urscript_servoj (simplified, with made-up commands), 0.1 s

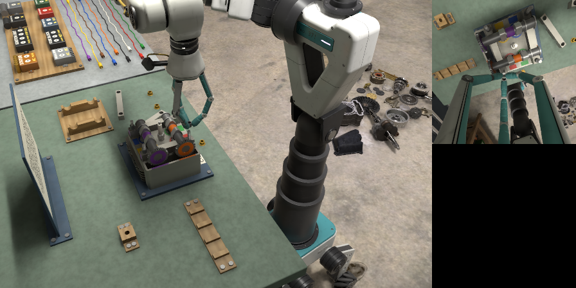R joints 104 42 -84 119 -77 97 47, 379 -89 154, 0 0 -100, -86 -51 0, 8, tips 0 -9 199, 8 5 199, -10 6 199. Torso joints 327. Camera 760 571 777, -42 -60 -68, -82 57 0
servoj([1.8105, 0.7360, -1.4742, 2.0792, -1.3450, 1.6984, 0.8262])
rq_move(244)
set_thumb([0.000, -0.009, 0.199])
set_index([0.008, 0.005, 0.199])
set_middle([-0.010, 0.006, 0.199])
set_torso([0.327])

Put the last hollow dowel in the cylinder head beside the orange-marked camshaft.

servoj([1.8021, 0.7404, -1.4788, 2.0810, -1.3555, 1.6932, 0.8218])
rq_move(255)
set_thumb([0.000, -0.003, 0.197])
set_index([0.000, 0.000, 0.196])
set_middle([-0.002, 0.001, 0.196])
